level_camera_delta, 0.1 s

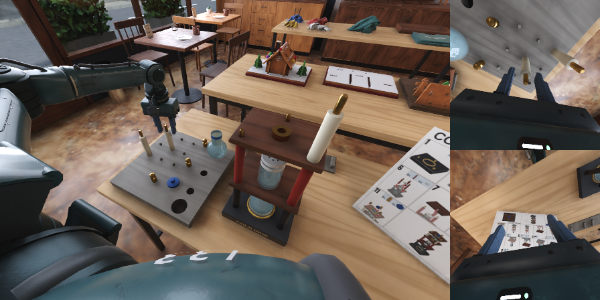R 451 168 36, -1 100 0, -78 -1 63, 88. L -214 420 532, -1 100 0, -99 -1 14, 42. Base. Head 27 45. Camera 1273, 0 70 71, 100 0 0

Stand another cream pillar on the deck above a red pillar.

R500500500 L500520500500500500500 B500500500
